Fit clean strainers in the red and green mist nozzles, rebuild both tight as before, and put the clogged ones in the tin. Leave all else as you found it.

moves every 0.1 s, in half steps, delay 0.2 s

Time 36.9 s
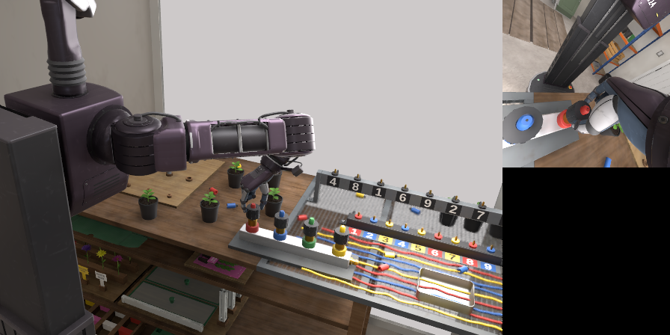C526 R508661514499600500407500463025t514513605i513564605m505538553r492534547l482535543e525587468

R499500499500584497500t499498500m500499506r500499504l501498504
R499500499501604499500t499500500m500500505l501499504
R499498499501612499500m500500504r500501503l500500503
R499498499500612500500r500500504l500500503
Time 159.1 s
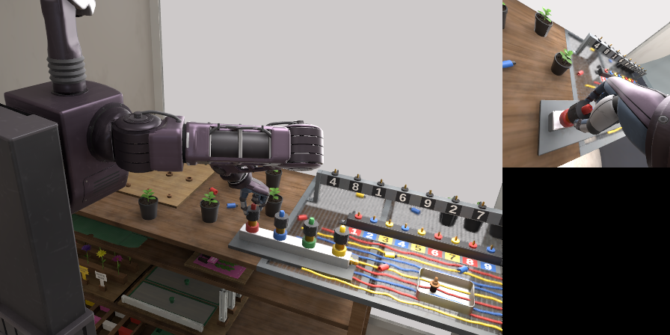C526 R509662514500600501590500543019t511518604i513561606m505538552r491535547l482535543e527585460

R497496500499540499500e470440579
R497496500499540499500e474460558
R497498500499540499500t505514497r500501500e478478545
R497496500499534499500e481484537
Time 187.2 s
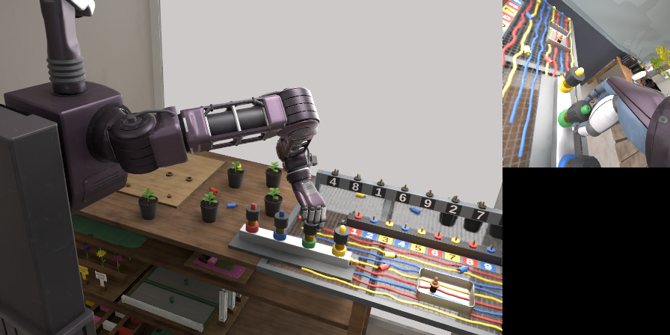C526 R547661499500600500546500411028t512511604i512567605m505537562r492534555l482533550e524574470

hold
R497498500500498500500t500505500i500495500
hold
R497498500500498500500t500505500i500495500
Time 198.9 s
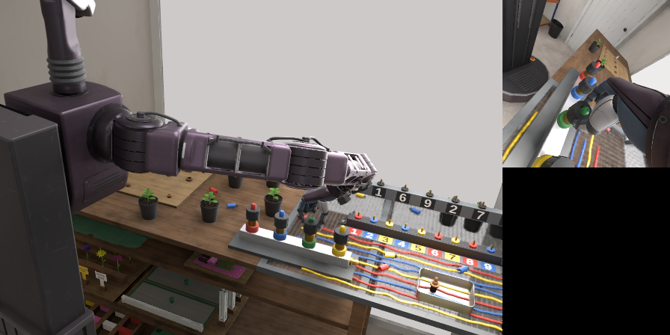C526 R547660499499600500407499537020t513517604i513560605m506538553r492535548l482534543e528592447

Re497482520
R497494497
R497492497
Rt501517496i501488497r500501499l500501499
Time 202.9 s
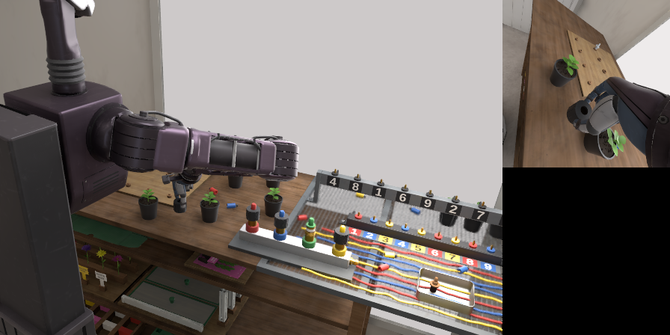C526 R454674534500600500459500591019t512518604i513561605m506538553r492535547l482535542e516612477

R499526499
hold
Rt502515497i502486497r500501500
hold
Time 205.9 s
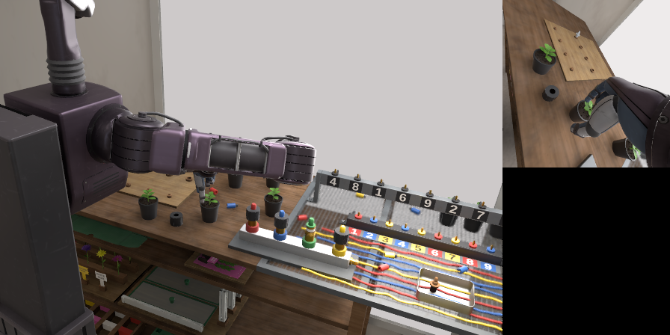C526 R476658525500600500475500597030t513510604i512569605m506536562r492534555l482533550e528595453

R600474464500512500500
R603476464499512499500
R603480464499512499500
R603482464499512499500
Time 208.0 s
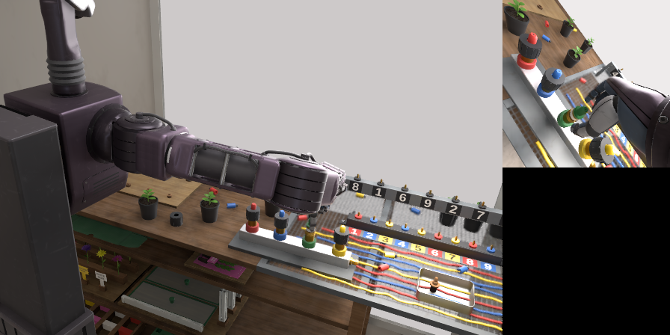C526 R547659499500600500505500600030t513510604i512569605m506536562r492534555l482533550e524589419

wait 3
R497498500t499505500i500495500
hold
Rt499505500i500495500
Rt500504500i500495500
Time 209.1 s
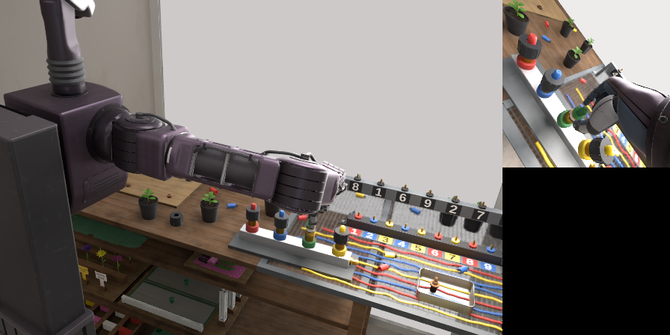C526 R547659499500600500504500600018t512517604i512560605m506536562r492534555l482533550e524589419

Rt500504500i500495500
Rt500504500i500495500
Rt500504500i501495500
Rt500504500i501495500
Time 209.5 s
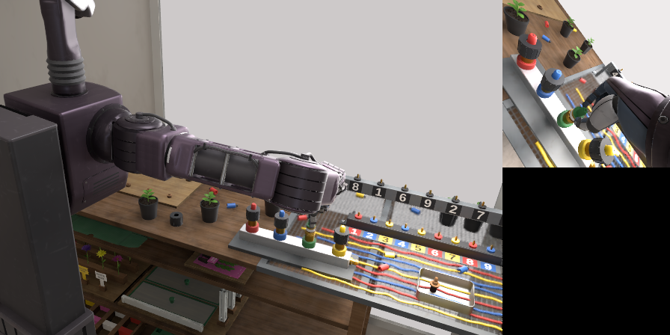C526 R547659499500600500504500600009t512523604i513553605m506536562r492534555l482533550e524589419

Rt500504500i501495500
Rt500504500i500495500
Rt500501499i500498499
Rt501505498i501494497m500500499r500500499l500500499
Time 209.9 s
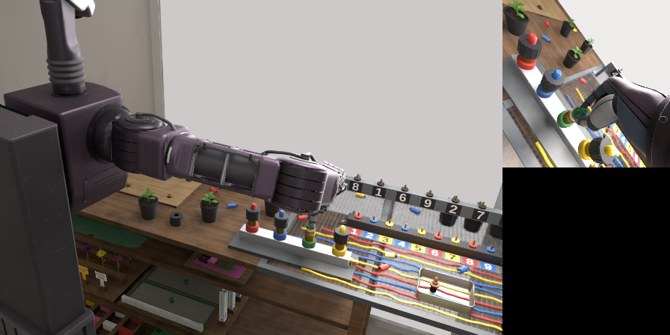C526 R547658499500600500504500600005t512526605i513549606m506536562r492534555l482533550e524589419

Rt501508498i502492497m500500497r500500497l500500498
Ri501493498l501500498
R499488501m500500497l501500498
R497470500m500500497r500500498l501500498
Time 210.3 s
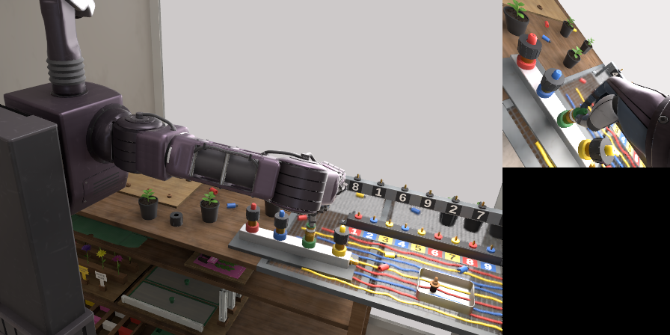C526 R547658499500600500504500600004t513526604i514549605m506536559r492534553l482533548e524589419

R489458517500502500500r500500498l500500498
R472456545500504500500e509486520
R457464573500508500500m500500498r500500498l500500498e515486542
R448478590500508500500e520486562
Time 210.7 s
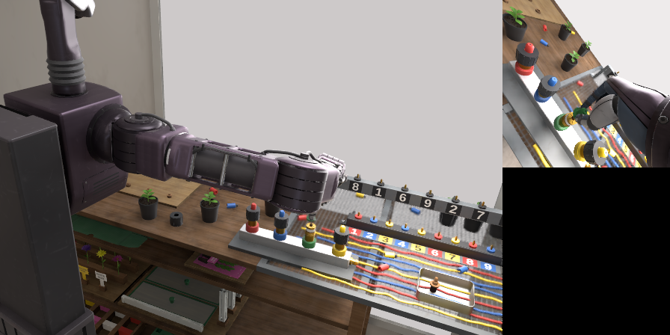C526 R545652503500600500506500600004t513526604i513549605m506536557r492534551l483533546e524587420

R446492595500508500500
R444498597500510500500m500501498r499501499l500501499
R443506595500510500500
R444512594500510500500
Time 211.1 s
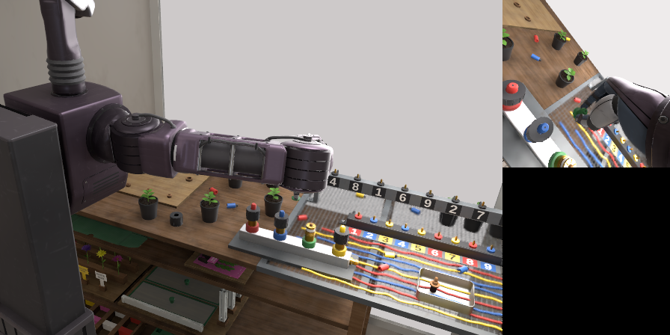C526 R535649522500600500512500599004t513526604i513549605m506537555r492534549l482533545e528585435

R444518594500510500500
R446522592503510500500r500501499l500501500
R447528591503508500500
R448534590500508500500e477520598
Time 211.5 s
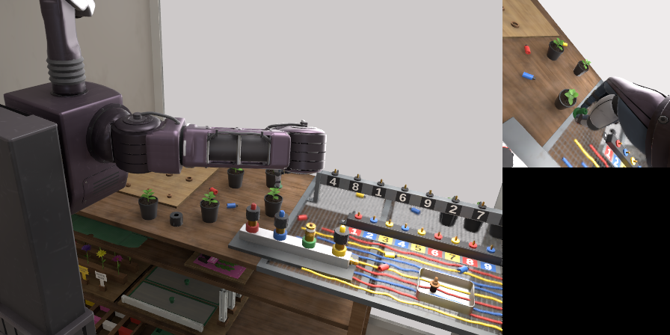C526 R524652542500600500519500598004t513526604i513549605m506538554r491535549l482534544e528588455

R448542587500510500500e470522596
R451548584501510499500
R454562575501508499500
R461572565501508499500
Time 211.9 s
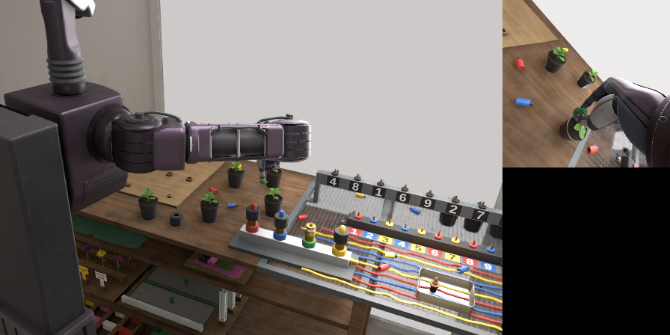C526 R514661560500600500525501597004t513526604i513549605m506538554r491535548l482535544e522593476

R469582551501508499500
R480584531501508499500
R490576513500506500500
R497556503
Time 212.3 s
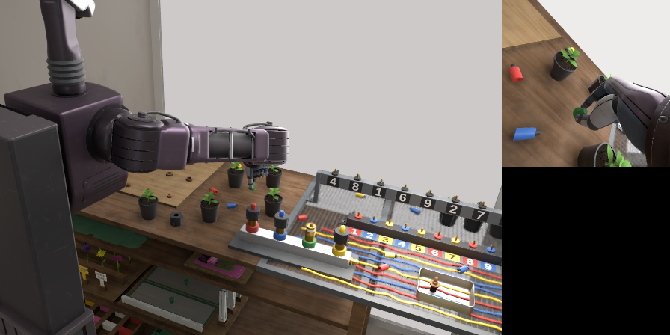C526 R508677571500600500530500595004t513526604i513549605m506538554r491535548l482535544e512605489

R500534500501502499500
hold
R499502499
hold
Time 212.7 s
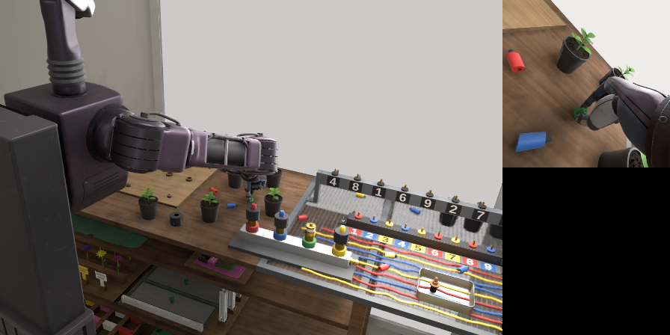C526 R507686572500600500532500595004t513526604i513549605m506538554r491535548l482535544e509611490

hold
hold
R499500499
R500500497
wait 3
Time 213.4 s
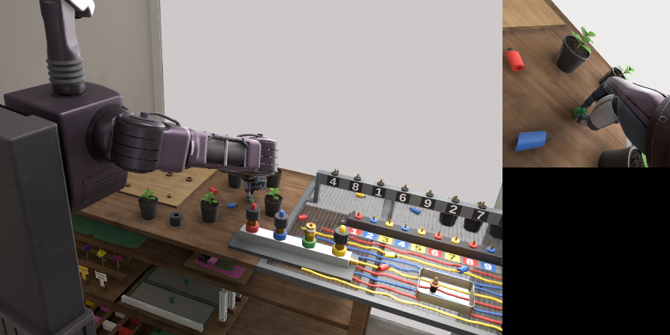C526 R508686572500600500532500595004t513526604i513549605m506538554r491535548l482535544e509611490

Rt500503499i501496499
Rt499500500i500499500
Rt500498500i500502500
Rt500496500i499504500
Rt500490500i499513500m500500502r500500501l500500501
Rt500490500i499513500m500498503l500500502
Rt500494500m500500503r500499505l500498504
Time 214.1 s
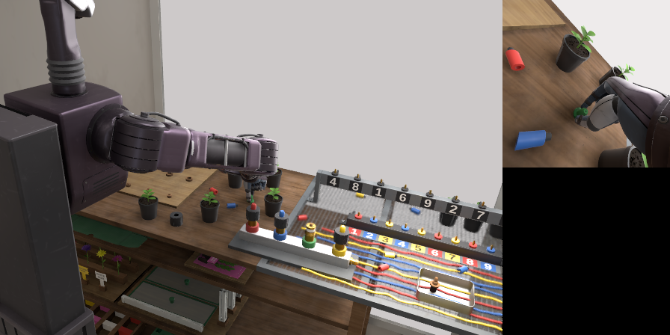C526 R508686572500600500532500595009t512523604i513552606m506538554r491535548l482535544e509611490

Rm499500505
Rm499500505r500499504l500500502
Rm500500504l501500501
R497488500i500499500r500500502l501500501e503488503
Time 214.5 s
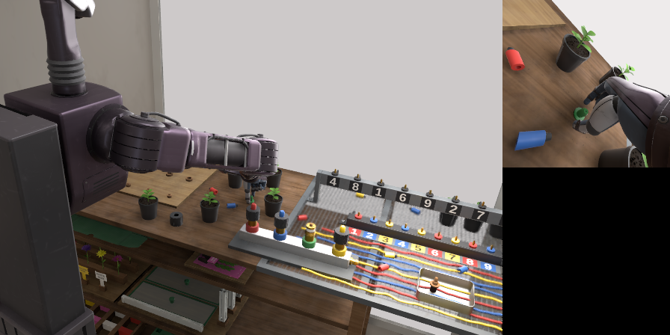C526 R508686572500600500532500595022t512515604i512563606m505537559r492534553l482533548e509611490

R497470500m500500501e510476498
R500444494r500500501l500500501e521464490
R504422484l500500501e532452479
R515412467
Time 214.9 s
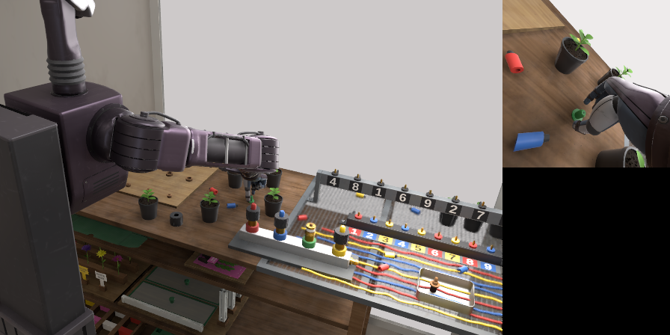C526 R508680571500600500532500595022t512515605i512563606m505536562r492534555l482533549e511606489

R528416446
R538428428
R542440418
R546450411
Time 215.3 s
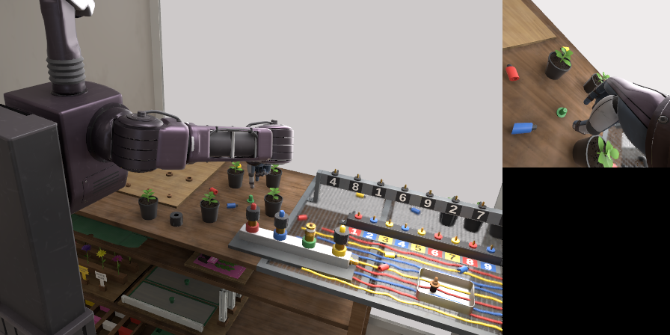C526 R513664561501600500532499595022t512515605i512563606m505536562r492534555l482533550e521596477

R549458408e533462401
R550464406
R550470406
R550474403
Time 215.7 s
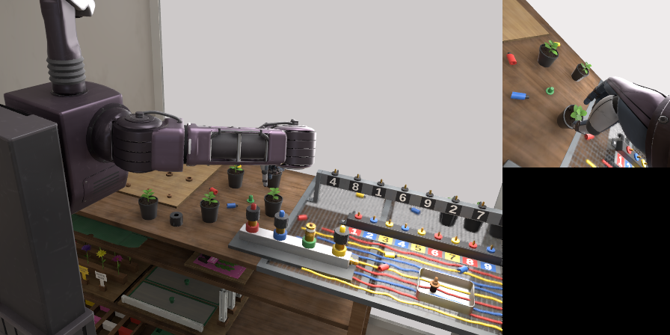C526 R522655545501600501532499595022t512515605i512563606m505536562r492534555l482533550e528589458

R550480403
R551484402
R551490402
R551496405
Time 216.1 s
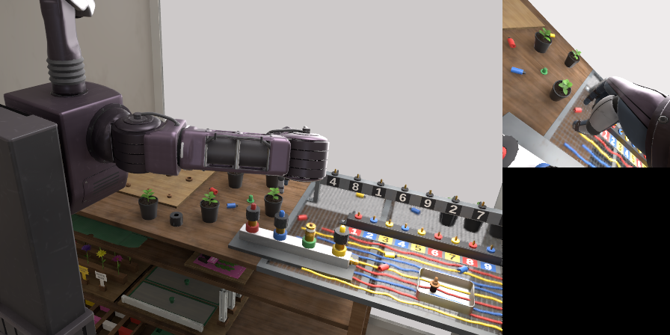C526 R533650525500600500532499595022t512515605i512563606m505536562r492534555l482533550e528587436

R551506405
R545526418
R532552442
R518562467
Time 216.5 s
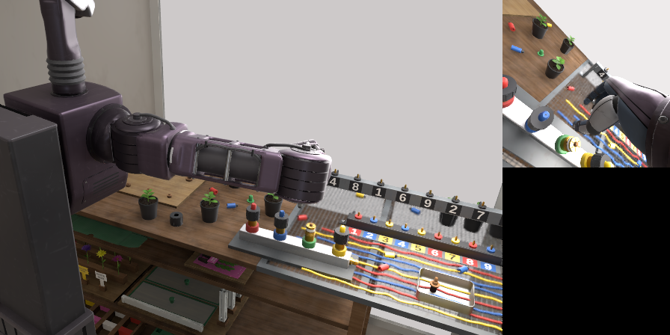C526 R545652503500600501532499595022t512515605i512563606m505536562r492534555l482533550e524587419

R506554489
R499538499
hold
hold
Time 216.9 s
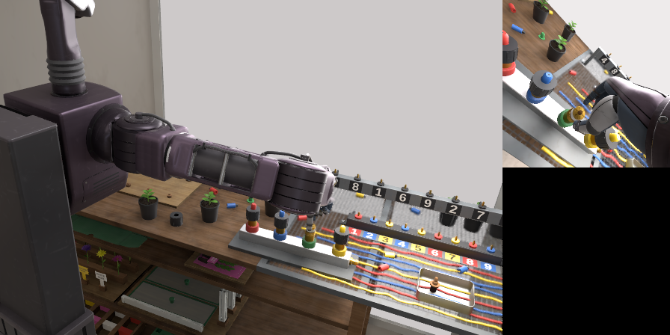C526 R547663499500600500532500595022t512515605i512563606m505536562r492534555l482533550e524589419

hold
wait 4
R497500503
hold
hold
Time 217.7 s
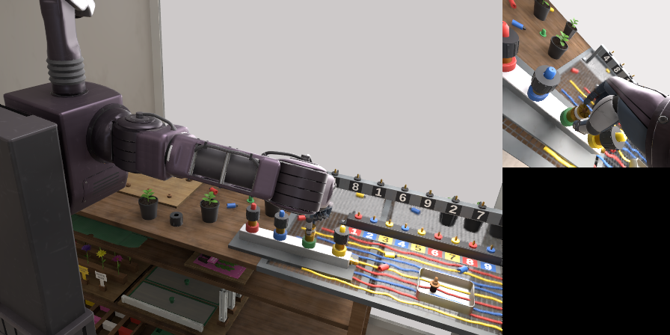C526 R547663499500600500532500595022t512515605i512563606m505536562r492534555l482533550e524589419

hold
Rt500505500i500494500
hold
Rt500505500i500494500
Rt500505500i500493500
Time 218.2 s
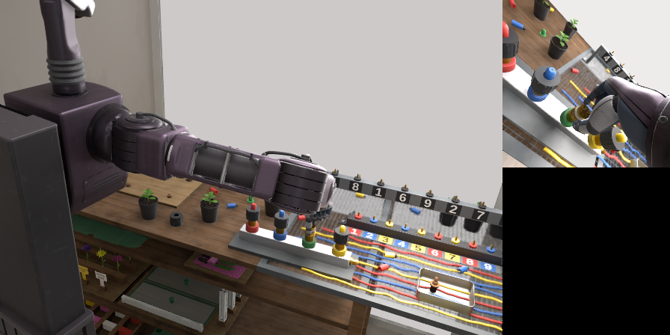C526 R547663499500600500532500595018t512517605i512560606m505536562r492534555l482533550e524589420

Rt500504500i500494500
Rt500502500
Rt501504499i501494498r500500499
Rt501505499m500500498r500500498l500500498
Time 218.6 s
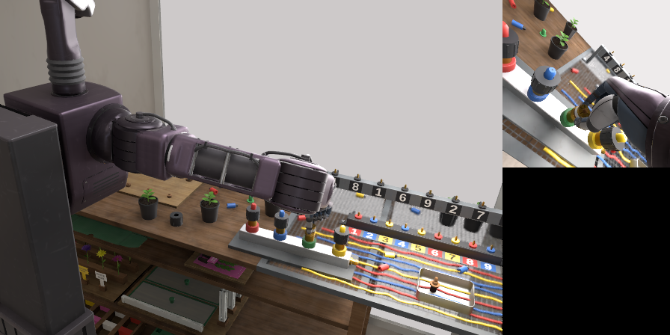C526 R547663499500600500532500595012t512521605i512555606m505536562r492534555l482533550e524589420

R497486500t500508498i501493498m500500497r500500497
R496466501t500507499i501494499
R486446506500504500500m500500498r500500498l500500498
R465432513500510500500
